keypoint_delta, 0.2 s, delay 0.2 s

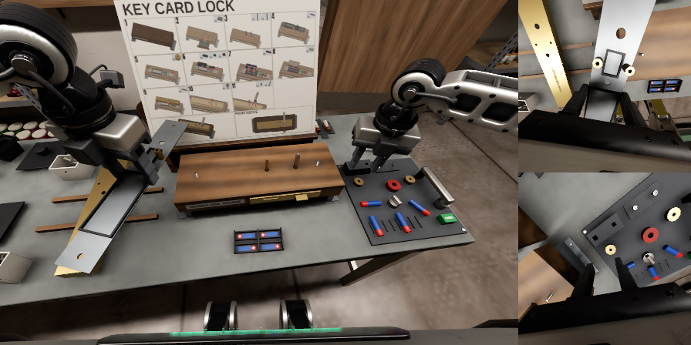R 257 384 316, 0 100 0, 97 1 -26, 38. L -225 294 220, 0 100 -1, 98 0 -21, 57. Base. Head -1 53. Camera 470, 0 80 60, 100 0 0

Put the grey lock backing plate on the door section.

R516545501498500494501500506 L599502533473500471528501531 B500500500
